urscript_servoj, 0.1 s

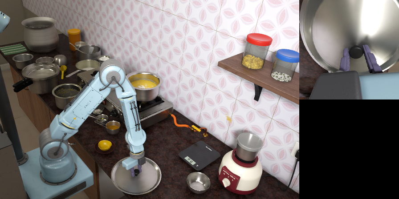R joints 18 35 -14 135 -17 6 74, 370 -210 24, 0 -18 -98, -100 0 0, 31. Torso joints 519. Base. Camera -242 -935 1061, 56 62 -55, 77 -64 6
servoj([0.3181, 0.6122, -0.2382, 2.3616, -0.2898, 0.1105, 1.2936])
rq_move(146)
set_torso([0.519])
set_base([0.000, 0.000, 0.0000])

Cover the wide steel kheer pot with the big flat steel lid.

servoj([0.3204, 0.5885, -0.2353, 2.3616, -0.2954, 0.1369, 1.2819])
rq_move(255)
